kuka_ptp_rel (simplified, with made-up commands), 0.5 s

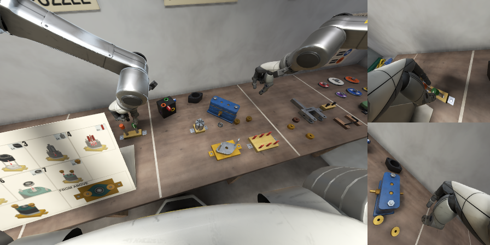R joints 112 102 -115 116 -100 47 -151, 533 -416 1018, 2 -15 -99, 99 14 0, 13, tips 15 30 134, 17 72 135, 7 47 80, -11 43 71. L joints 116 45 -113 120 -95 84 -31, 487 156 958, -1 0 -100, -55 -83 1, 13, tips 15 -30 134, 16 -71 135, 7 -47 80, -11 -44 71. Torso joints 674. Base. Head -9 52. Camera 129 -14 1365, 61 -9 -79, -15 -99 0

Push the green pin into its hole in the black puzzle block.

L: PTP_REL {A1 -2.29, A2 -1.68, A3 -0.80, A4 0.00, A5 -2.84, A6 -0.78, A7 2.40}
L: GRIP(13.0)
